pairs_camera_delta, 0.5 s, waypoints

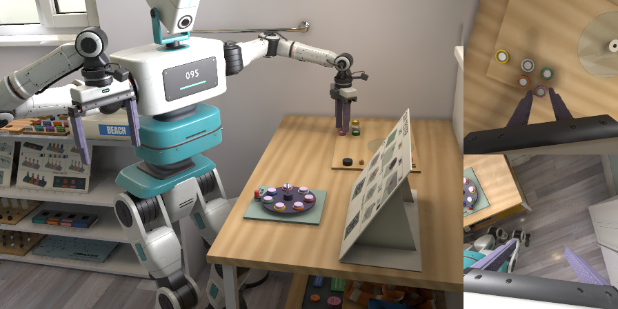R -291 -12 1201, 7 92 40, -72 32 -61, 128. L 437 -109 1961, 6 92 39, 30 36 -88, 43. Base. Camera 748, -7 -92 -40

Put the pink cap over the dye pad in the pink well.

R: position x=+0 y=+0 z=+0 | L: position x=+1 y=+16 z=+6 rotation rx=+0.4 ry=+0.1 rz=-0.5 | base forward=+0 left=+0 turn_left=+0.0
